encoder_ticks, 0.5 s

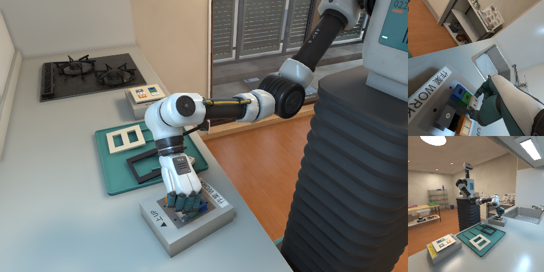R joints 38 -4 68 35 -94 -90, 566 -86 67, 21 4 -98, -7 100 2, 12, tips 13 27 124, 15 66 125, 7 44 66, -10 42 59, -22 41 53. Torso joints 440. Base. Camera 768 357 616, -42 -71 -57, -86 51 0
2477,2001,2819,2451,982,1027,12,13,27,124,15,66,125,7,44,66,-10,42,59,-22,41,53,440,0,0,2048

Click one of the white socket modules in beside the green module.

2475,2000,2804,2446,988,1024,0,18,61,111,21,34,111,7,45,63,-10,43,57,-22,42,51,439,0,0,2048
